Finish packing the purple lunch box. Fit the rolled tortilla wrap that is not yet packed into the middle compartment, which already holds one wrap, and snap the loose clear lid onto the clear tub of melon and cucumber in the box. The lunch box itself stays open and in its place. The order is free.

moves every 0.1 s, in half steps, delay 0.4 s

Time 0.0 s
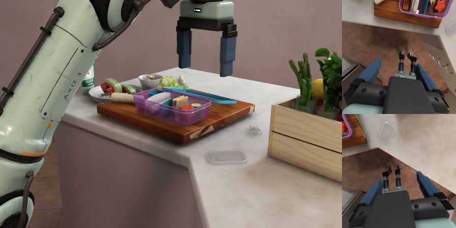C520 R517544444500600500573500432094e479502381 L447539505500600500573500432094e390501461

hold
R500502500 L500502500
Re501488494 Le496488500
Re502474492 Le490474499
R500500500e502458489 L500502500e486458500
Re504448488 Le484448501
R500504500e506440487 Le485440502
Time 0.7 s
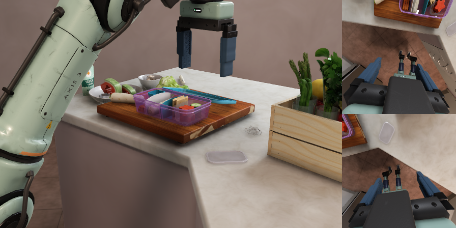C520 R516544444500600500573500432094e480502381 L447539505500600500573500432094e390501461

Re507436488 Le486436504
Re509436492 L500500500e489436505
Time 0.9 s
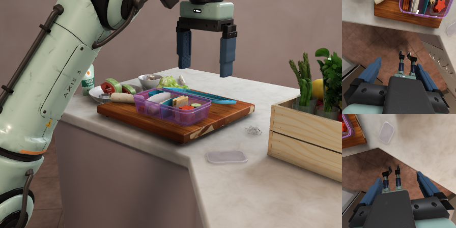C520 R516544444501600500573500432094e480499380 L447539505500600500573500431094e389497461

R500500500e508442495 L500500500e490442506
Re508452497 Le494452506
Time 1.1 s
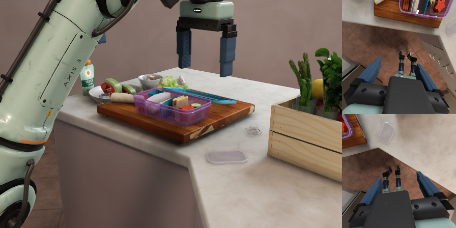C520 R516544444500600500573500432094e480494379 L447539505500600500573500432094e388492461

R500498500e506464498 L500500500e496464505
Re504478500 L500498500e498478504
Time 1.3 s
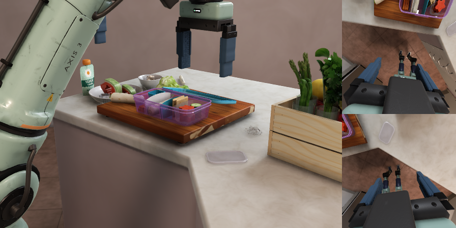C520 R516544444501600500573500432094e481491378 L447539505500600500573500432094e387489461

Le498490501
L499498498
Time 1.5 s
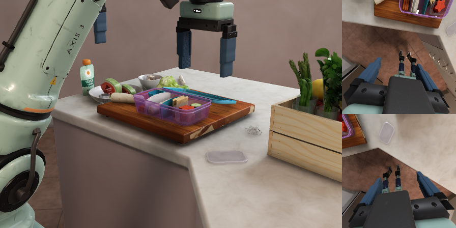C520 R516544444501600500573500432094e482483378 L447539505500600500573500432094e386482462

hold
hold
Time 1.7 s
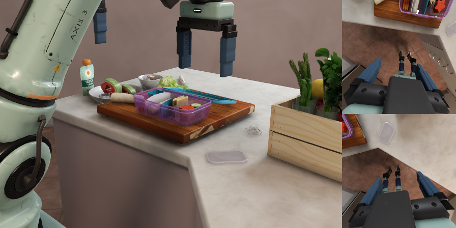C520 R517544444500600500573500432094e482482377 L447539505500600500573500432094e386480462

hold
hold
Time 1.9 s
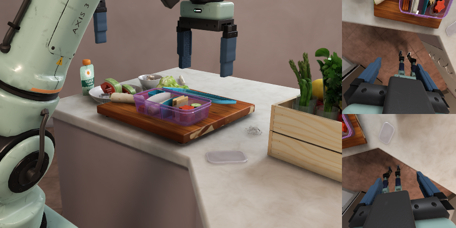C520 R517544444500600500573500432094e482480377 L448539505500600500573500432094e386479462

R505512511502504496495
R508526521503512493500
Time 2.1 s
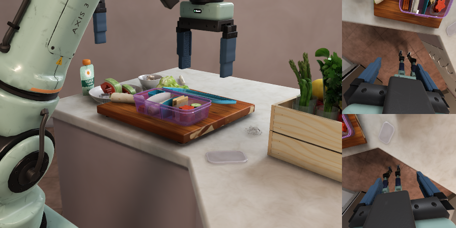C520 R516545444500600500573500432094e482480377 L447539505500600500573500432094e385479462

R515550535506520487500
R522566545508526483500
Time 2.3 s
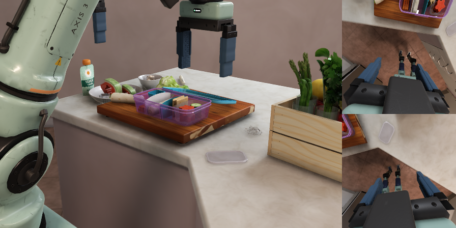C520 R516544444500600500573500432094e482480377 L447539505500600500573500432094e386479462

R527580557510532479500
R529586560510534479500
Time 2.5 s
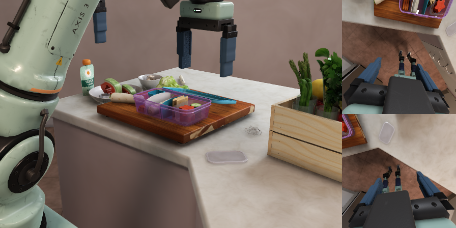C520 R517545444501600500573500432090e482480378 L447539505500600500573500432094e386479462

R528588563512536478500
R528588563512536478500
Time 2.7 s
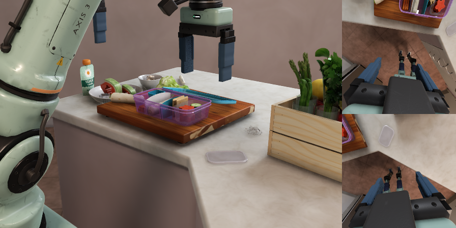C520 R518548447504600501569498428089e483481379 L447539505500600500573500432094e386479462

R528588563511536476500
R528588563511536476500
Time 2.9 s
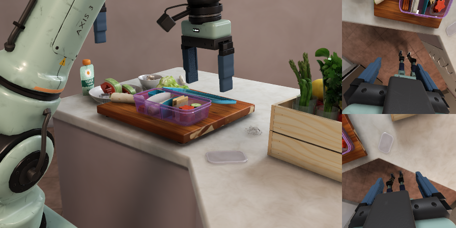C520 R521557453512599504560496420089e484483385 L447539505500600500573500432094e386479462

R530588562511536476500
R527586561513534475500
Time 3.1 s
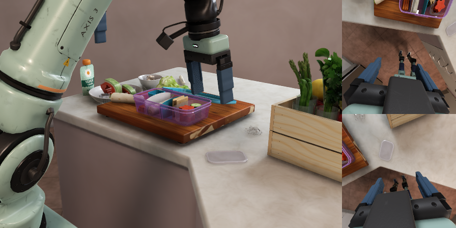C520 R523565458519598506550495414089e485485391 L447539505500600500573500432094e386479462

R527582557511532476500
R523574551510530479500
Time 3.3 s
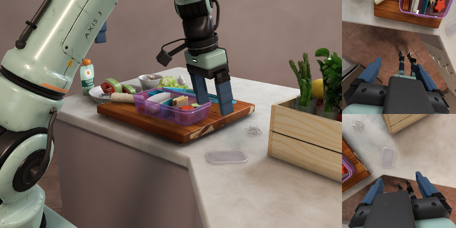C520 R525571463524597506543495410089e485487394 L447539505500600500573500432094e386479462

R520556539509524485500
R514538529507516488500
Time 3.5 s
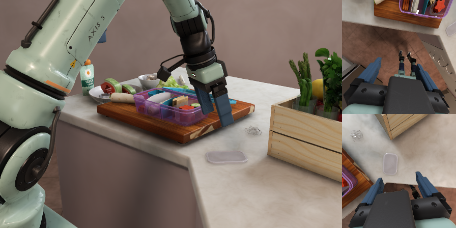C520 R527579468532595506532496405089e485490402 L447539505500600500573500432094e386479462

R507520515503508493500
hold
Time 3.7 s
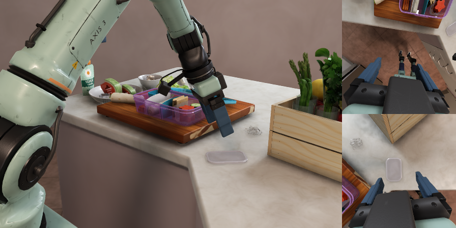C520 R530587473539592506522497403089e484494410 L447539505500600500573500432094e386479462

hold
hold
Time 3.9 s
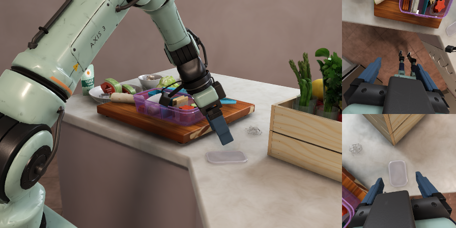C520 R532593477544590505513499401089e482499417 L447539505500600500573500432094e386479462

R499512498500502500489
R498528497
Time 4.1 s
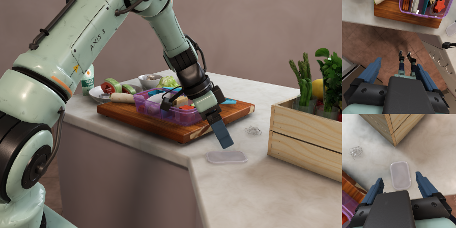C520 R532595479547588505510500401089e481501420 L447539505500600500573500432094e386479462

R497544495
R497550495503502501500
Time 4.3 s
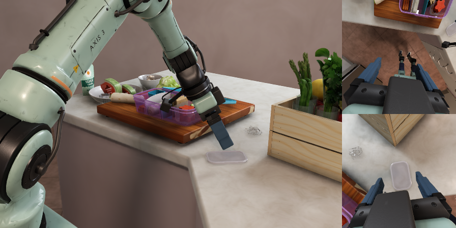C520 R532595479547588504510500400089e481501420 L447539505500600500573500432094e386479462

R498542497
R499532498
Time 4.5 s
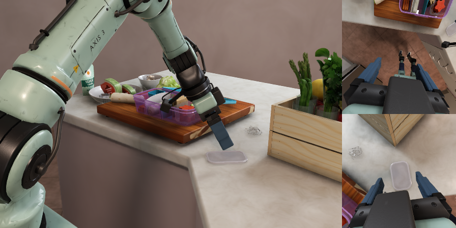C520 R532596479547588504509500400089e481501420 L447539505500600500573500432094e386479462

R500522500500500500500
R500518500
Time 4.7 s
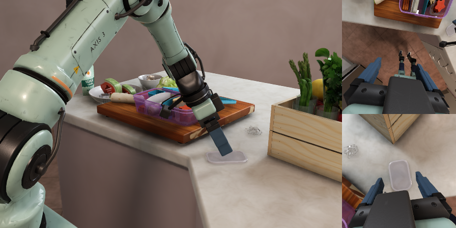C520 R532600479547588504509500400089e481503421 L447539505500600500573500432094e386479462

hold
hold
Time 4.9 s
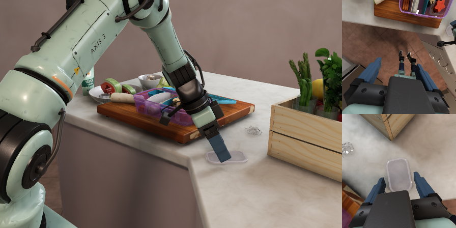C520 R532604478547588504508501400078e481505423 L447539505500600500573500432094e386479462

hold
R501502502
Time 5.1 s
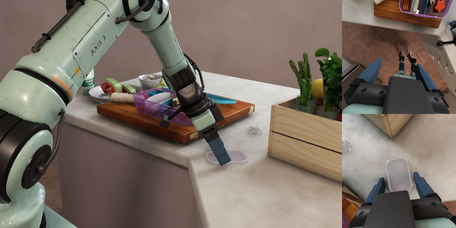C520 R532606478547588504508501400078e481506424 L447539505500600500573500432094e386479462

R501498502500500500497
R501498502500500500497
R500498500500500500497
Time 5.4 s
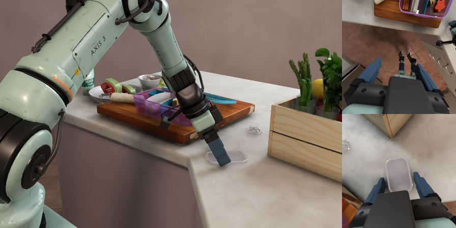C520 R532607478547588504508500400078e481506424 L447539505500600500573500432094e386479462

hold
R500498500500500500497
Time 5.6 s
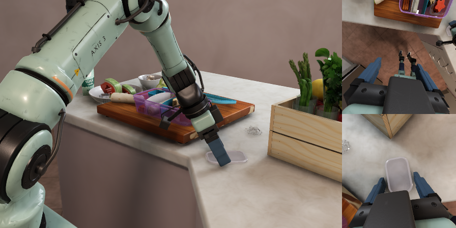C520 R532607478547588504508500400076e481506424 L447539505500600500573500432094e386479462

hold
R501500502500500500497
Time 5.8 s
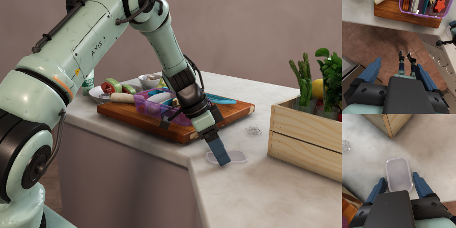C520 R532606478547588504508500400073e481506424 L447539505500600500573500432094e386479462

hold
R500500500500500500497
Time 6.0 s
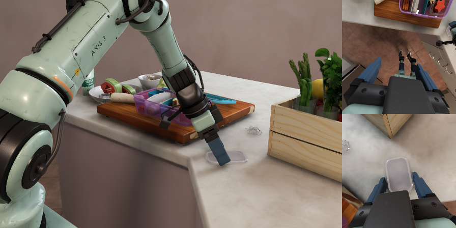C520 R532606478547588504508500400070e481506424 L447539505500600500573500432094e386479462

hold
R500500500500500500497
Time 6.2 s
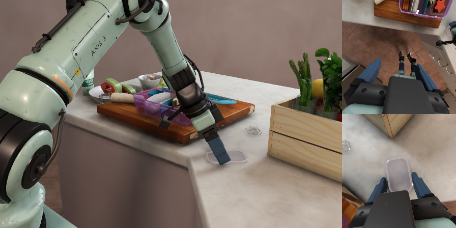C520 R532606478547588504508500400068e481506424 L447539505500600500573500432094e386479462

R500500500500500500497
R500500500500500500497
R500500500500500500497
R500500500500500500497
R500500500500500500497
R500500500500500500497
R500500500500500500497
R500498500500500500497
R500484500500500500497
R500464500500500500497
R499440503500500500497
R495428508500498500497
R491424523500488500497
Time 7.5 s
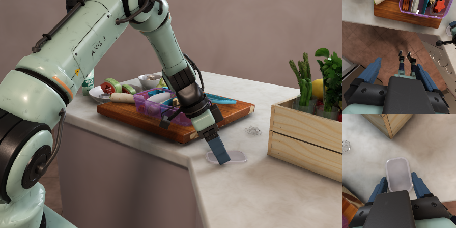C520 R532606478547588504508500400067e481506424 L447539505500600500573500432094e386479462

R482430538500476500497
R477434553500466500497
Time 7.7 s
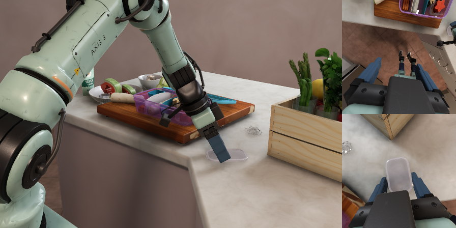C520 R532603478547588504508500400067e480504422 L447539505500600500573500432094e386479462

R472436563500460500500
R468440573500458500500
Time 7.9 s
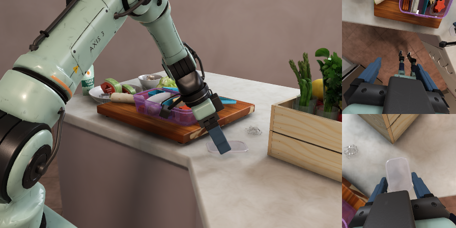C520 R532598479547588504508500400067e480502421 L447539505500600500573500432094e386479462

R466448576500458500500
R464460580501458502500
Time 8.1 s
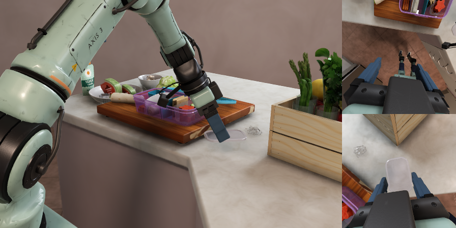C520 R530591482546588507514500401067e480500419 L447539505500600500573500432094e386479462

R463470583501456502500
R463480583502456499500
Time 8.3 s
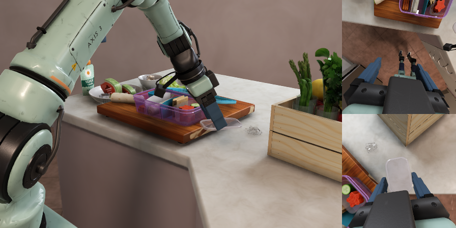C520 R527584489545588513529500404067e480498417 L447539505500600500573500432094e386479462

R462490581502458499500
R463498576502460499500
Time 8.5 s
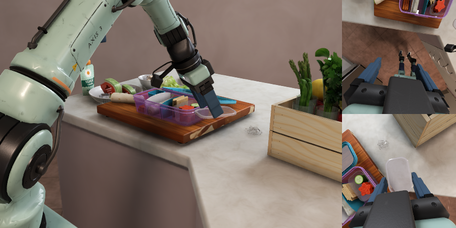C520 R525580494543588518538500408067e479498418 L447539505500600500573500432094e386479462

R467504571500464500500
R475506557500472500500
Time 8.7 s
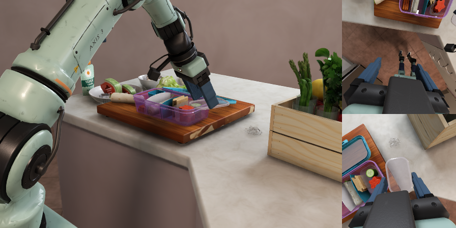C520 R522577501540588523550500413067e480500419 L447539505500600500573500432094e386479462

R481506541500480500500
R490502521
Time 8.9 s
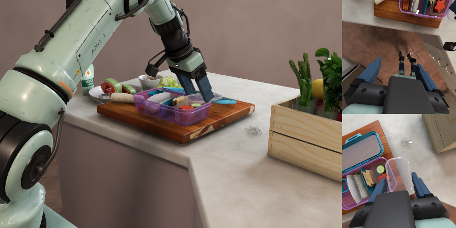C520 R518576508537588529561500421067e480503422 L447539505500600500573500432094e386479462

hold
R498500501
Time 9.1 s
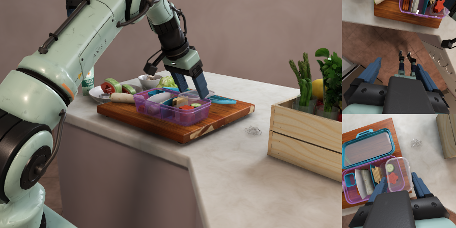C520 R514576516533588534572500430067e480508426 L447539505500600500573500432094e386479462

R500500500500500500497
R500500500500500500497
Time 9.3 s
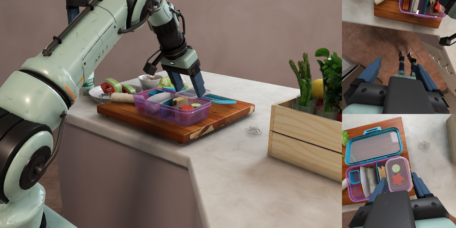C520 R513577519531588535575500434067e480509427 L447539505500600500573500432094e386479462

R500500500500500500497
R500500500500500500497
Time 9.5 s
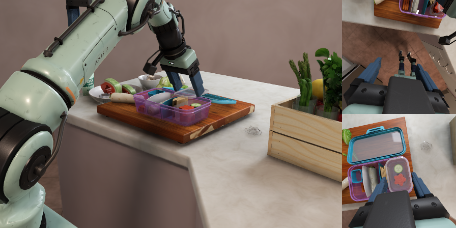C520 R513577520531588536576500435067e480510427 L447539505500600500573500432094e386479462

R500500500500500500497
R500500500500500500497
R500500500500500500497
R500500500500500500497
R500500500500500500497
R499502503498500504497
R499506503493500507497
R499508503489500509497
R499508503489500509497
R499508503489500509497
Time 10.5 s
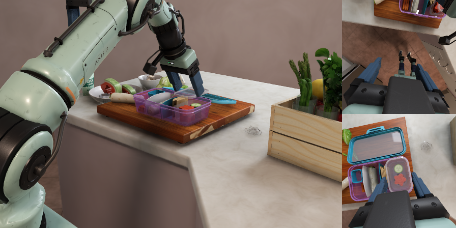C520 R513577520531588536576500435067e480510427 L447539505500600500573500432094e386479462

R499508503488500510497
R501508502489500509497
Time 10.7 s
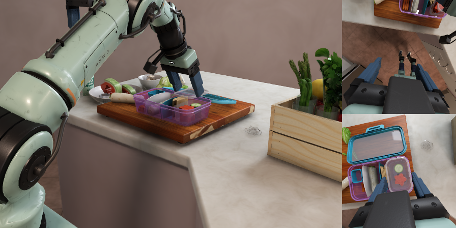C520 R512577520528590533576500435067e480513429 L447539505500600500573500432094e386479462

R498510501491500508497
R500516500494500506497
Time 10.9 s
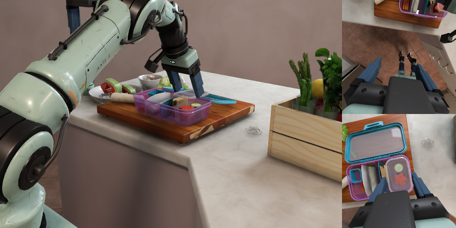C520 R512578521526592531576500435067e481514430 L447539505500600500573500432094e386479462

R500520500497500502497
R500524500498500501497
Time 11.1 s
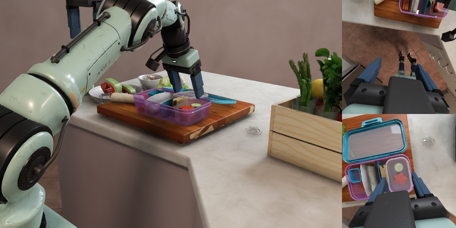C520 R512578521523594527576500435067e480518432 L447539505500600500573500432094e386479462

R500520500500500500497
R498516497500500500497
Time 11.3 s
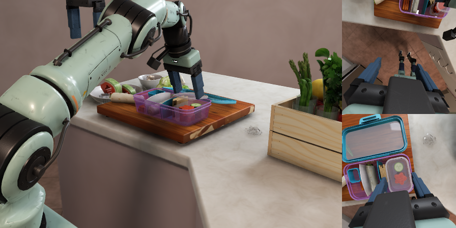C520 R512580521520595524576500435067e480523435 L447539505500600500573500432094e386479462

R497508495
hold
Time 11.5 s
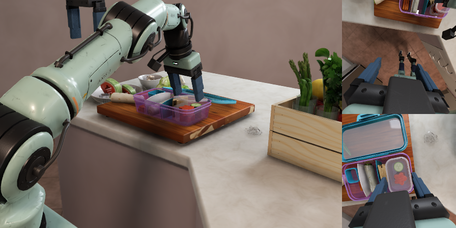C520 R512581521520595524576500435067e480524435 L447539505500600500573500432094e386479462

R499502498500500500510
hold
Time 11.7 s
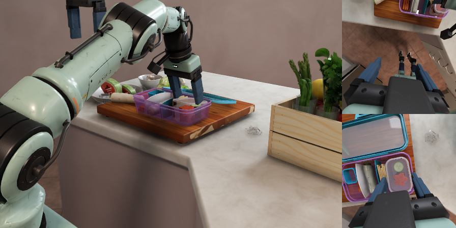C520 R512583521520595524576500435067e480525435 L447539505500600500573500432094e386479462

hold
R500500500
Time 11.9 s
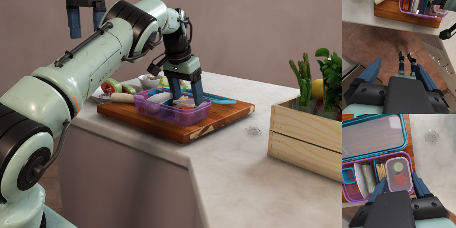C520 R512584520520595524576500435067e480524435 L447539505500600500573500432094e386479462

hold
hold
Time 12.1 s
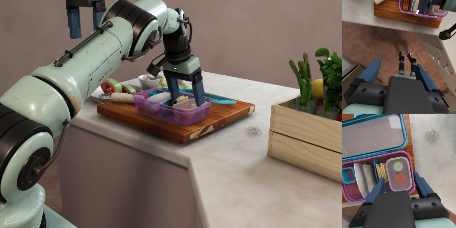C520 R512584520520595524576500435077e481523434 L447539505500600500573500432094e386479462

R502490503502500499460
R504482507502500499460
R510480512504500495460
R514488517506500494460
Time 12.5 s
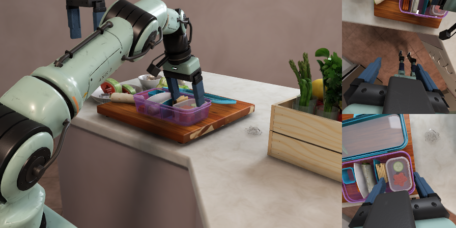C520 R512584520520595524576500435077e481523434 L447539505500600500573500432094e386479462

R517498520507500493463
R515504519507500496500
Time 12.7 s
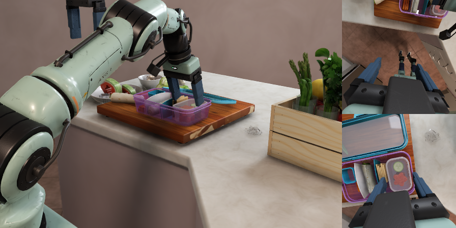C520 R512583521520595524576500435057e481523434 L447539505500600500573500432094e386479462

R509514511
R504520507502500499500
